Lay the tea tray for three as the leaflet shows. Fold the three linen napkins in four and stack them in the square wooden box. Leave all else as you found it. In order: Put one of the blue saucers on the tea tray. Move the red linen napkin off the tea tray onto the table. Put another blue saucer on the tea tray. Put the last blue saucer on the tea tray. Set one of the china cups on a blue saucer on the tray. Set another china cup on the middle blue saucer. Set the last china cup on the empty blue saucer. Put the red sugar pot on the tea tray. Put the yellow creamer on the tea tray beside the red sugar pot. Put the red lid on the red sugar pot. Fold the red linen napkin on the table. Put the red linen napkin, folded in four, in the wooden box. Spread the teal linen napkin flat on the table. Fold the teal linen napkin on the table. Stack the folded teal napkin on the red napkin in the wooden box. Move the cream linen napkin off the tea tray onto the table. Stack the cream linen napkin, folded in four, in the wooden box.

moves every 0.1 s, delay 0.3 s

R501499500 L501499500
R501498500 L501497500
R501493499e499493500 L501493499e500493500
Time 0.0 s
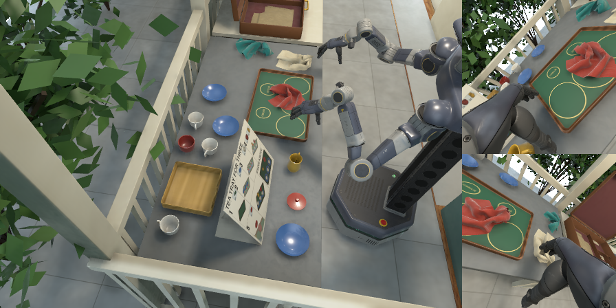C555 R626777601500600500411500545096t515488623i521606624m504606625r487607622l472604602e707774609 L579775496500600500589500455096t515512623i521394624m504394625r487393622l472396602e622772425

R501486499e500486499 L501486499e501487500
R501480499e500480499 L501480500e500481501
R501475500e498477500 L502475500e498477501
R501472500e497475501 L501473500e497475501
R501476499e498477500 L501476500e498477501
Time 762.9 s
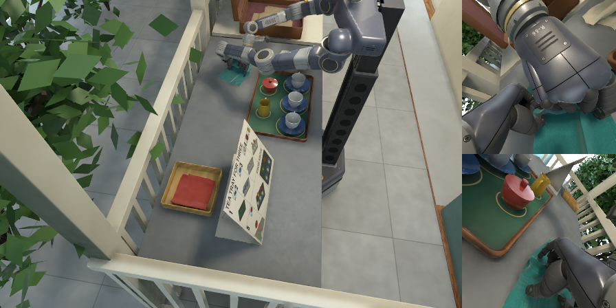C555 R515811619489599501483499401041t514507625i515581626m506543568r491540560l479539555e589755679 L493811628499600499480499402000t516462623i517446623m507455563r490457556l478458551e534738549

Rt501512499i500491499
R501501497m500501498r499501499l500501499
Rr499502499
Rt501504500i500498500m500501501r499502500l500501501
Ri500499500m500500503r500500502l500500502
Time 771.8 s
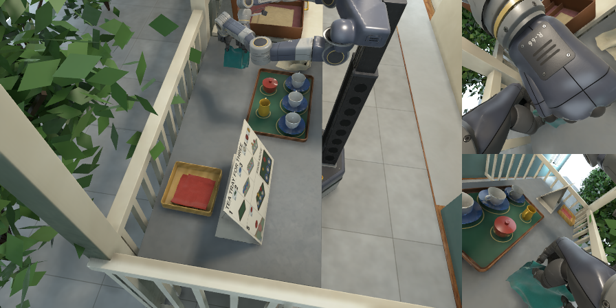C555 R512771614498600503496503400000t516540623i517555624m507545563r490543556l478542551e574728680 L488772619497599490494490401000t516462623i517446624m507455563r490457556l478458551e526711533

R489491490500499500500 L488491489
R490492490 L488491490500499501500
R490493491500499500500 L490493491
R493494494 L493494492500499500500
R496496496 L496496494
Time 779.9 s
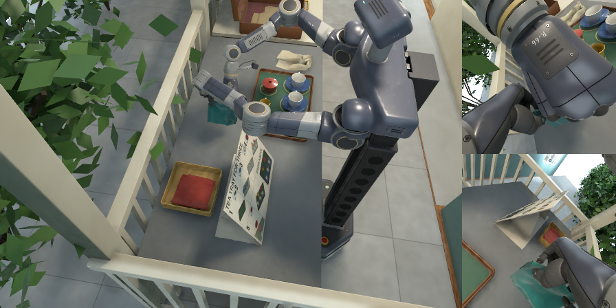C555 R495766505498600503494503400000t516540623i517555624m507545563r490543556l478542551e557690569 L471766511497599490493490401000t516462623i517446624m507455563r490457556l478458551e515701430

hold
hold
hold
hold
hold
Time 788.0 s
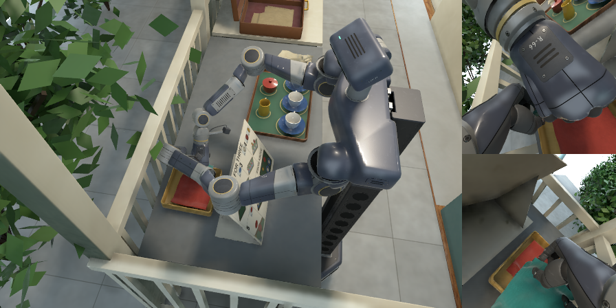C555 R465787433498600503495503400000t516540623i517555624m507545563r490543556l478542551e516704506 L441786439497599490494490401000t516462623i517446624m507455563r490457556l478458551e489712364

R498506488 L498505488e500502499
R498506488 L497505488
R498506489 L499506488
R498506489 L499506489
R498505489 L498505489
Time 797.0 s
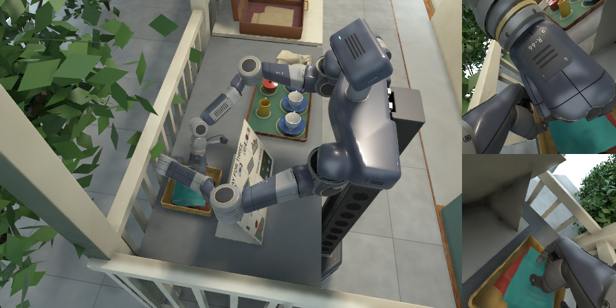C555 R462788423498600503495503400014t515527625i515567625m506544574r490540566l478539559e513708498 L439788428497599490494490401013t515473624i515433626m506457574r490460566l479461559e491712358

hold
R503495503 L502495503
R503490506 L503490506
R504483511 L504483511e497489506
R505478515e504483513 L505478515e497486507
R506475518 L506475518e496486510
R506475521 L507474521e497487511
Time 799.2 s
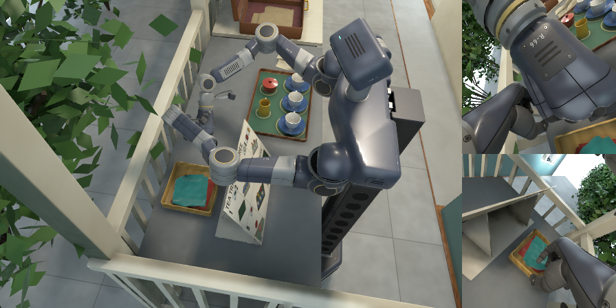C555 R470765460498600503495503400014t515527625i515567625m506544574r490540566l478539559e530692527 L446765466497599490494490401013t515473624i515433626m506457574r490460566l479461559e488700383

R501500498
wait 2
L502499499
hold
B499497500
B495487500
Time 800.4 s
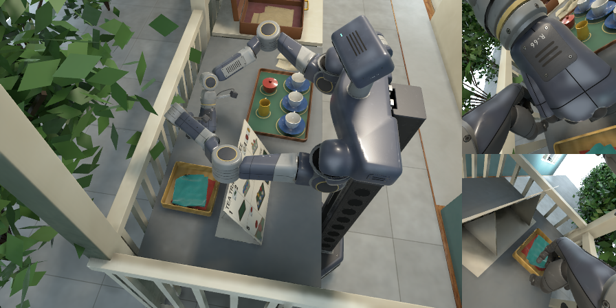C555 R476766468498600503495503400014t515527625i515567625m506544574r490540566l478539559e536692537 L452766473498600491494491401013t515473624i515433626m506457574r490460566l479461559e494700392

B480448500
B482455500
B486465499
B491477499
B496490500
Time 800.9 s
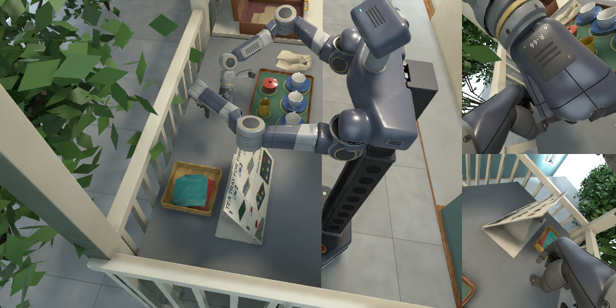C555 R494766495497600502495502400014t515527625i515567625m506544574r490540566l478539559e553692562 L470765501497599490493490401013t515473624i515433626m506457574r490460566l479461559e511701417

hold
hold
hold
hold
hold
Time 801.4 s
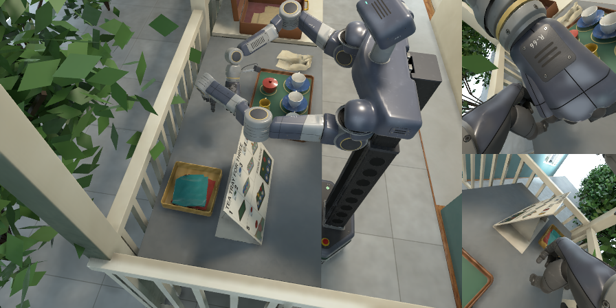C555 R497766499498600503495503400014t515527625i515567625m506544574r490540566l478539559e557692567 L473766505497599490493490401013t515473624i515433626m506457574r490460566l479461559e515701422

hold
hold
hold
hold
hold
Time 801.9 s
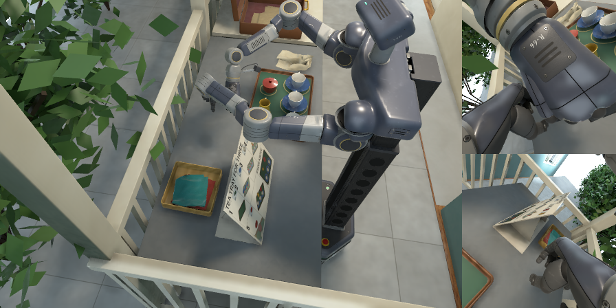C555 R497766500498600503495502400014t515527625i515567625m506544574r490540566l478539559e557692567 L473765506497599490493490401013t515473624i515433626m506457574r490460566l479461559e515700423

B500496500
B500487500
B500477500
B501468500
B501460500
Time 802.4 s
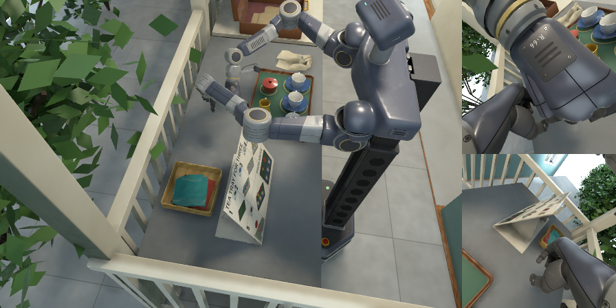C555 R497766501498600503495503400014t515527625i515567625m506544574r490540566l478539559e558692570 L474766507497600491493490401013t515473624i515433626m506457574r490460566l479461559e515701425

B501453501
B501447501
B501443501
B501440501
B501437501
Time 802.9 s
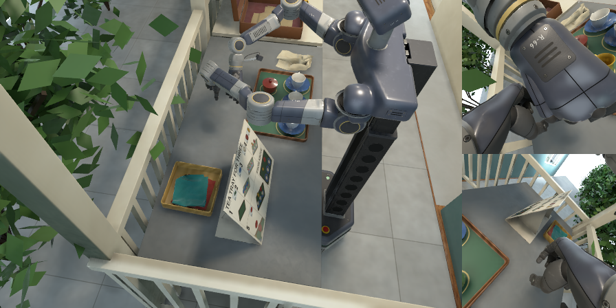C555 R502766524498600503495503400014t515527625i515567625m506544574r490540566l478539559e562692592 L478766530497599490494490401013t515473624i515433626m506457574r490460566l479461559e520701447

B501437501
B501439500
B501442500
B500445501
B500451501
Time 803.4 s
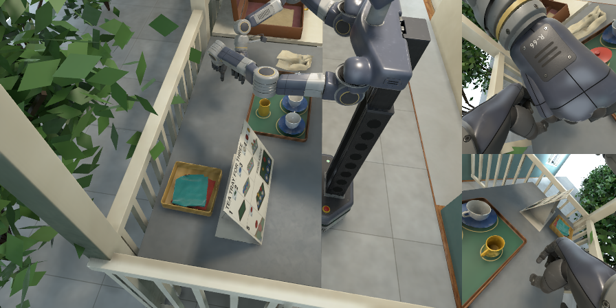C555 R509766558498600503495502400014t515527625i515567625m506544574r490540566l478539559e568692625 L485766564497599490494490401013t515473624i515433626m506457574r490460566l479461559e527701480

B501459500
B501467500
B500475501
B500484501
B500493499
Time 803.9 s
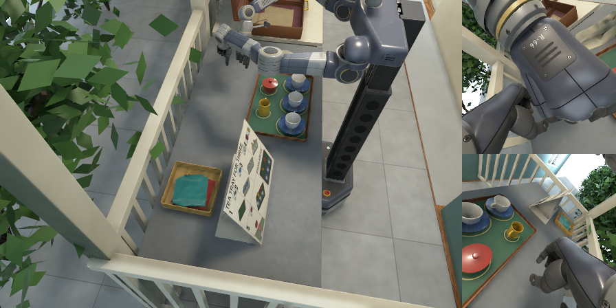C555 R514766583498600502495502400014t515527625i515567625m506544574r490540566l478539559e573692650 L490766588497599490494490401013t515473624i515433626m506457574r490460566l479461559e532700505

B502491492
B504478481
B505464471
B506457465
B506457464
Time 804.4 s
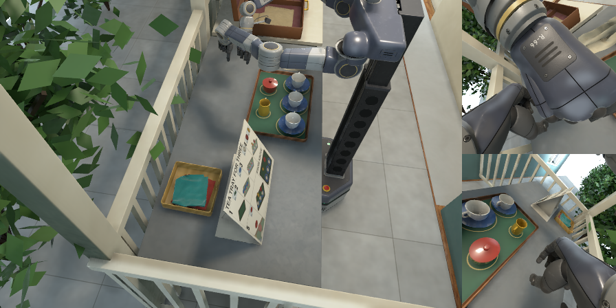C555 R515765591498600504493504400014t515527625i515567625m506544574r490540566l478539559e577692660 L491765597497600491492491401013t515473624i515433626m506457574r490460566l479461559e532701516

B505465471
B503481484
hold
hold
hold
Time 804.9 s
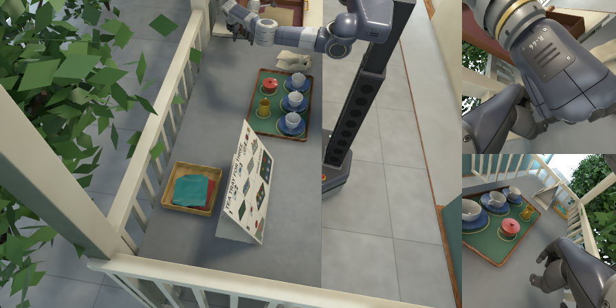C555 R524766629498600502482501402014t515527625i515567625m506544574r490540566l478539559e591692685 L501766638495599489480489403013t515473624i515433626m506457574r490460566l479461559e531700547

hold
hold
hold
hold
hold
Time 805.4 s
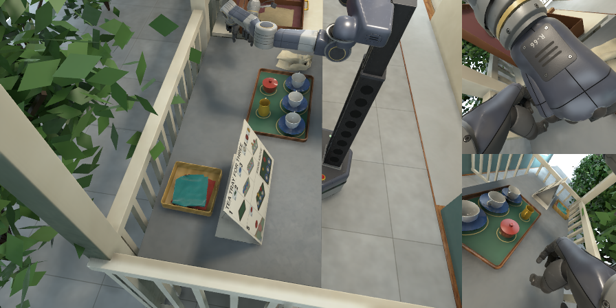C555 R523766625498600503482503402014t515527625i515567625m506544574r490540566l478539559e591692685 L500766634496599491481490402013t515473624i515433626m506457574r490460566l479461559e531701547

hold
hold
R504499505501502500500 L504499499500498500500
R508499512502504499500t500499500 L508499498499495500500t500501501i500499500
R514499519503506498500 L512498496498491500500
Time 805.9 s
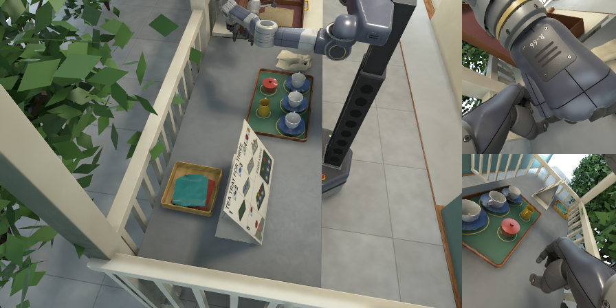C555 R523766626498600503482503402014t515527625i515567625m506544574r490540566l478539559e591692685 L500766634496599491481490402013t515473624i515433626m506457574r490460566l479461559e531701547

R518498524504509498500i500501500e518486511 L515498494498487500500t500501500i500499500
R520498529505511498500t500499500e520484511 L517498492498485500500
R520498529505510498500 L518498492498485499500
R513498518503506498500e515504510 L511498495499491499500
R505499505e508521509 L504499498
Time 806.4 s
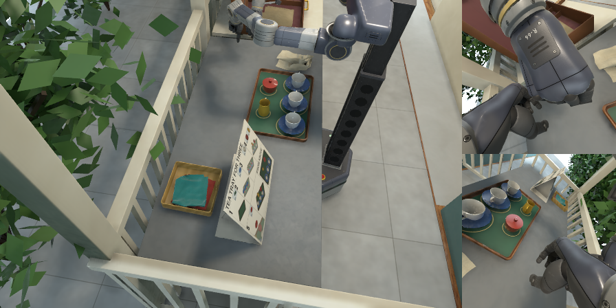C555 R531765637502600509469509406015t515526625i515568625m506544574r490540566l478539559e600686690 L506765632498599487500487401015t515474624i515432626m506457574r490460566l479461559e530694541

Re503531507 L501500499500499500500
Re504534506
Re503537504 Le500502501
Re502539501
R507499508502504500500t500499500i500501500e509530503 L506498497499496500500t500501500i500499500
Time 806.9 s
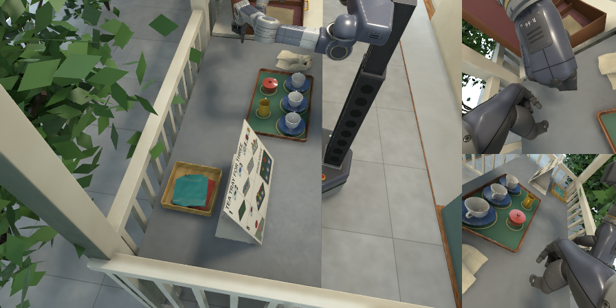C555 R534765642504599511464512408016t515525625i515568625m506544574r490540566l478539559e606696695 L509765631500599486508486401015t515474624i515432626m506457574r490460566l479461559e530691539

R515499522504508498500e519510508 L513499494498489499500
R520498529505511497500i500502500 L518499494498485499500t500502500i500498500e505476501
R521499529504512498500i499501500 L521500495498484500500t500501500i500499500e506475505
R519501527503513499500t500498500i499502500 L523503497499483500500t500502500i500498500e507477508
R517503524502513499500t500499500i499500500 L524506499500483500500t500501500i499500500e507482511
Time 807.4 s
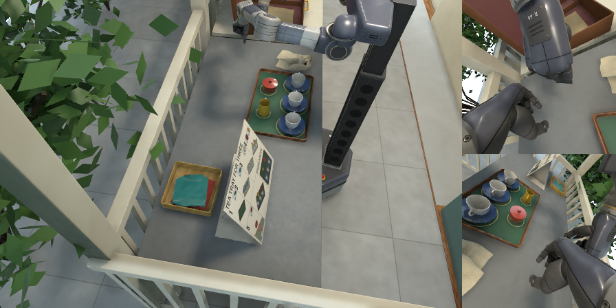C555 R539765650508598515455517413017t515524625i515569625m506544574r490540566l478539559e614706699 L514765629503599484522483404016t515475624i515431626m506457574r490460566l479461559e531684539

R515504522501514499500t500498500i500502500 L525508500501484500500t500502500i500498500e506489511
R514504521500514499500t501500500i501500500 L526510501501484501500t500501500i500500499e503498511
R514504520500514500500t500497500i500503500 L527510502501483501500t500502500i500497500e500506511
R514504520501514500500t500499500i500501500 L528510502501483500500t500501500i500499500e500508513
R515504519501515500500t500497500i500503500 L528510502501483501500t500503500i500497500e503505518
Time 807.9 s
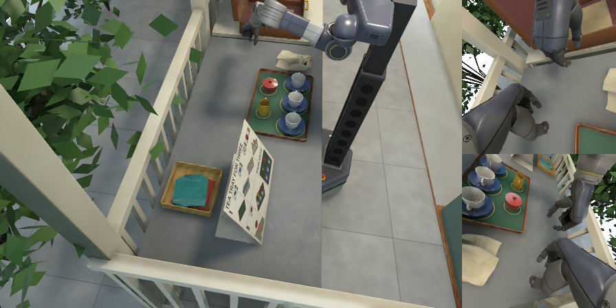C555 R549766664514598515434521428020t515523624i515571625m506544574r490540566l478539559e629704702 L527769629507599485550484415019t515477624i515429625m506457574r490460566l479461559e535676544

R515504519500515500500t500499500i499500500 L528511502501483501500t500501500i500499500e505503522
R516505518500514500500t500497500i500503500 L529514503502483502500t500503500i500497500e507505527
R516506515500514501500t500499500i499500500 L531518504502484503500t500501500i500499500e508510531
R517506512500515501500t500497500i500503500 L533522505503484504500t500503500i500497500e510516535
R517506511500515501500t501500500i500500499 L535525505503484505500t500501500i500499500e513521538
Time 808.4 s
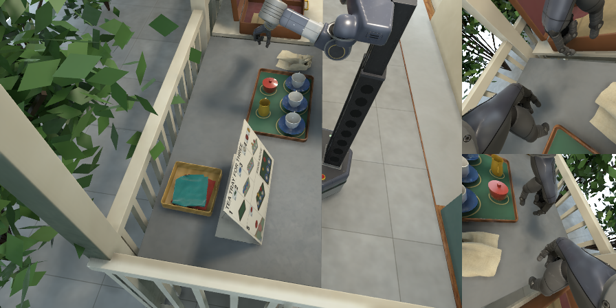C555 R557769675518598511417521449023t515520624i515573626m506544574r490540566l478539559e643704703 L542775630509599490575487435023t515480624i515427625m506457574r490460566l479461559e537678555

R517506509500515501500t500497500i500503500 L534525505503485505500t500503500i499497500e514531537
R517506508499514502500t500499500i500501500 L532524505503486505500t500501500i499499500e512538530
R513505507500511501500t500497500i500503500 L526520504502488504500t500502500i500498500
R509503504500508500500 L518514502502492503500
R505501501 L510506501501496502500
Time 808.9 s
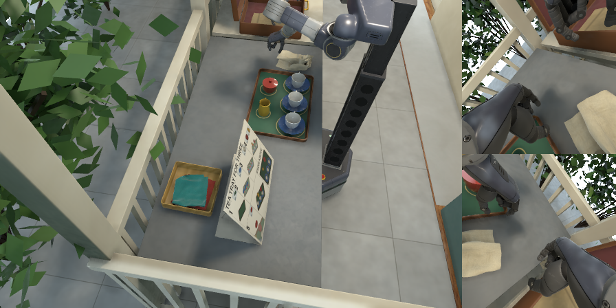C555 R566773681517598505405518474028t515518624i515576625m506544574r490540566l478539559e657704701 L560788634502600497591497458027t515483624i515423625m506457574r490460566l479461559e543692573

L504502500
L501500499
hold
hold
L502503499
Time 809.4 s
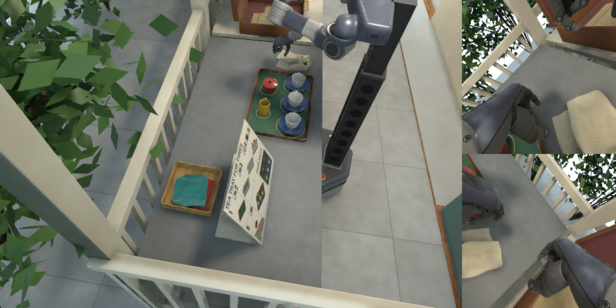C555 R569774683518598503403518481030t515516624i515578625m506544574r490540566l478539559e660704700 L565792635499600499594501466029t515484624i515422625m506457574r490460566l479461559e547698579

L503509499500501500500
L505518498501503500500
L506526498501504500500
L506529498500504500500e503526502
L506527498500503500500e503527500
L504521498
